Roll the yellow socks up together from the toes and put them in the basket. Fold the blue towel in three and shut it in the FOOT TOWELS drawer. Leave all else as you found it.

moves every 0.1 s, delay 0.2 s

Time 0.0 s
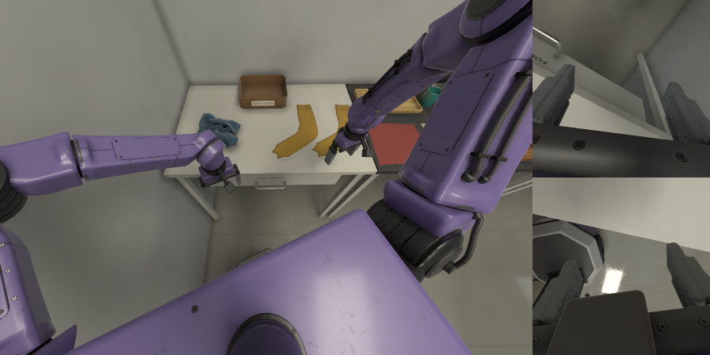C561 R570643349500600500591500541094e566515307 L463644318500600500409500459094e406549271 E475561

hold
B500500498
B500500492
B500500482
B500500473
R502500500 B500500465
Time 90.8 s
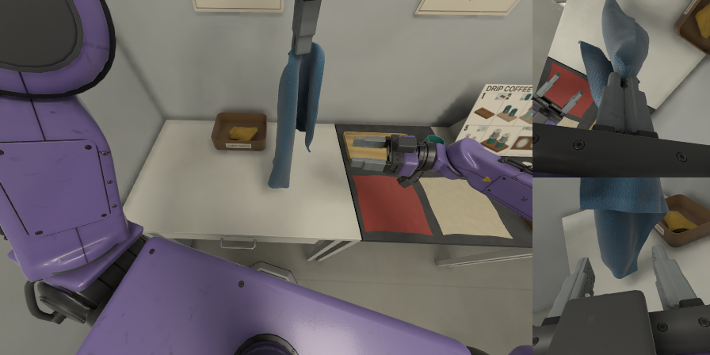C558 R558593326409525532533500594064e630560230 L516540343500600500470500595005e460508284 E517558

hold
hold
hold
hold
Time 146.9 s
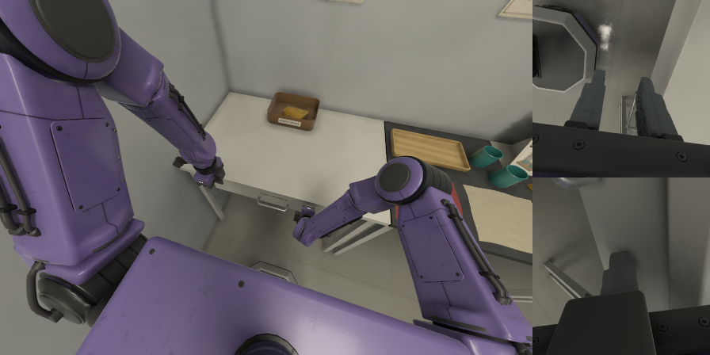C558 R545690325520573566522431569000e568574291 L455644327500600500530500595035e454512295 E517558

R509498523
hold
hold
hold
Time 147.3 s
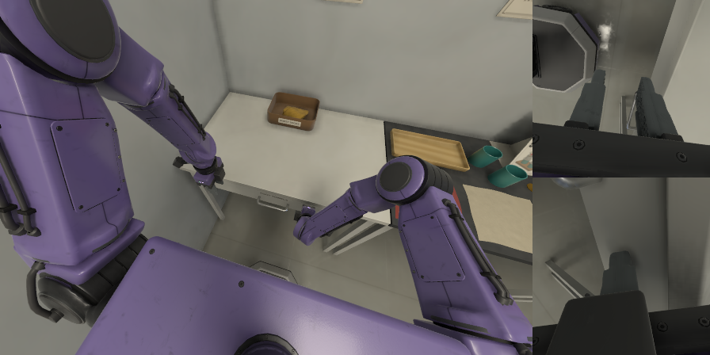C558 R545690325520574565522432570000e569573292 L455644328500600500530500595035e454512296 E517558

hold
L502502505
L502503507
L502503508
hold
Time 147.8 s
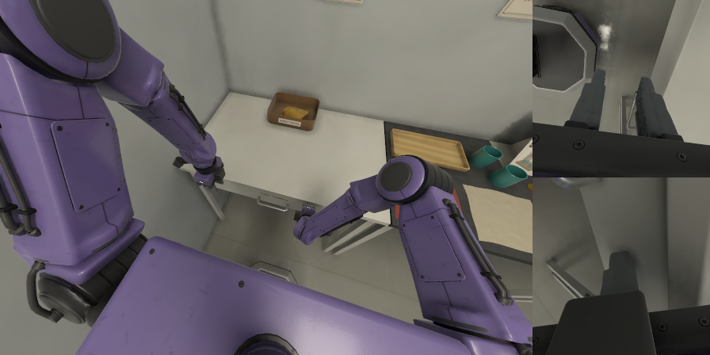C558 R545690325520574564522433570000e569573292 L455644328500600500530500595035e454512296 E517558

hold
hold
R506493511506501498500
R502488500507501498500
R499481489507501497500 L501502503
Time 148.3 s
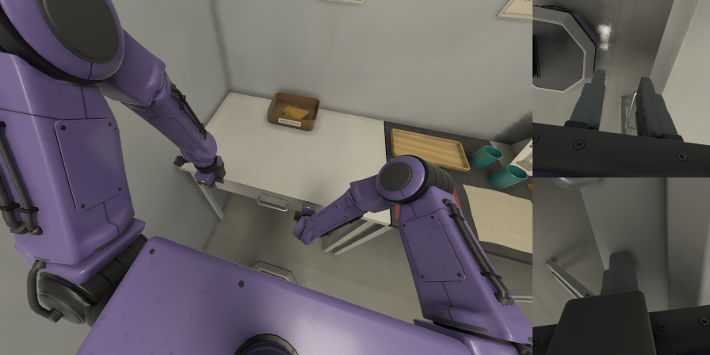C558 R545690325520574564522432570000e569573292 L455644329500600500530500595035e454513296 E517558

R495476478505501498519
R492470469498500501500
R491461470491500503538e512458495 L500499499
R493453473485501504500e518444489 L501500500
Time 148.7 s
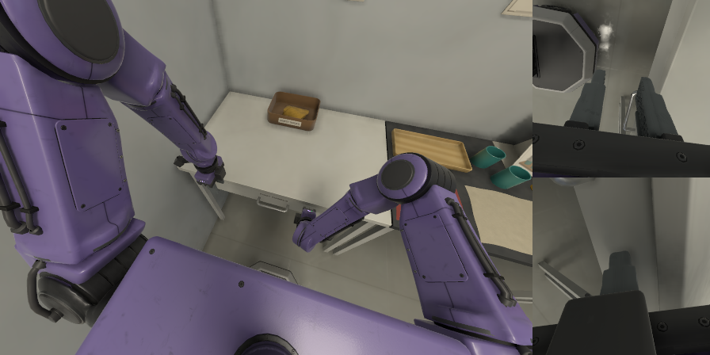C558 R543685319522570568521428566002e567571289 L455645328500600499530501595035e453513294 E517558

R493450475483501505520e521439482
R493447476482500505500e522437475
R492449477483500505500
R493465484488500504500 L499499499
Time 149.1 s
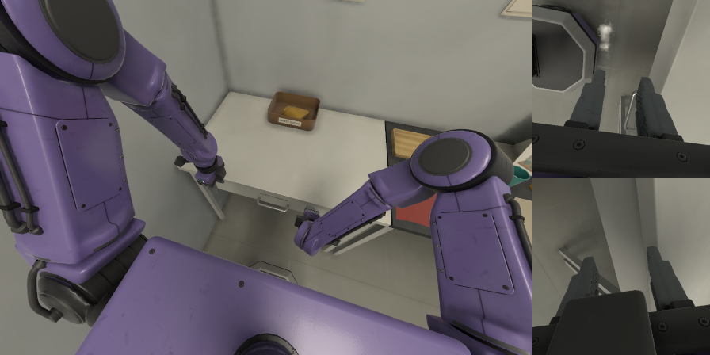C558 R541668309519580557525440576060e573553286 L455645328500600500530501595035e454513294 E517558

R496484492
hold
hold
hold
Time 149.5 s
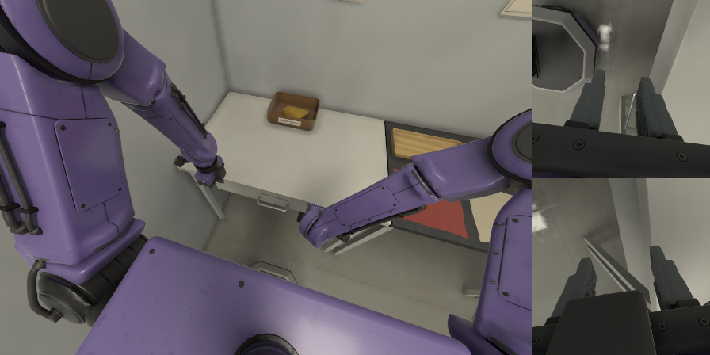C558 R538654303514589544527454584060e579537279 L455644328500600500530500595035e454513295 E517558

hold
hold
hold
hold
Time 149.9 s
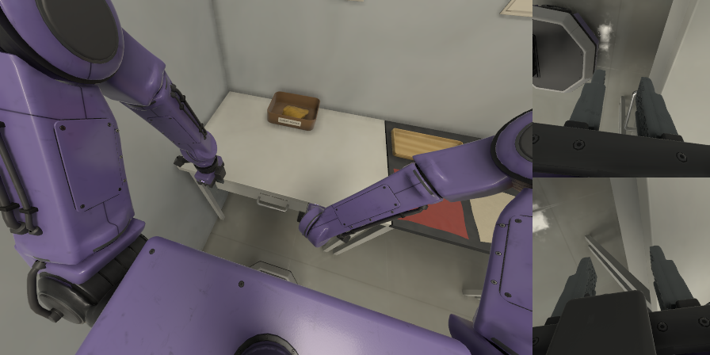C558 R538655303514589543527454585060e579537278 L455644328500600500530500595035e454513294 E517558

hold
hold
hold
hold
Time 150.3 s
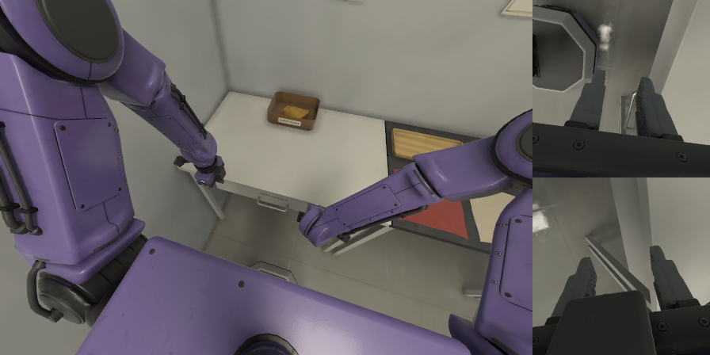C558 R538655303514589543527454585060e579537278 L455644328500600500530500595035e454513294 E517558

hold
hold
hold
hold
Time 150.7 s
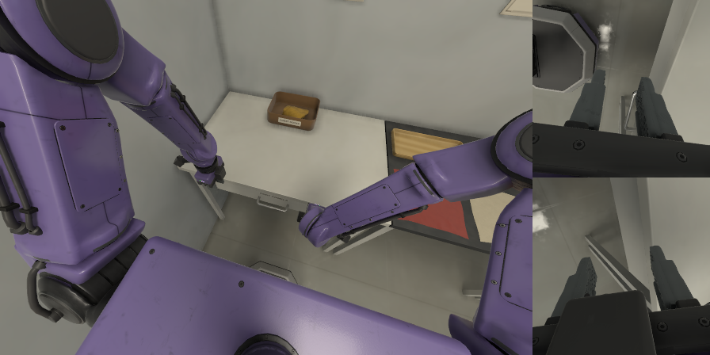C558 R538655303514589543527454585060e579537278 L455644328500600500530500595035e454513294 E517558

hold
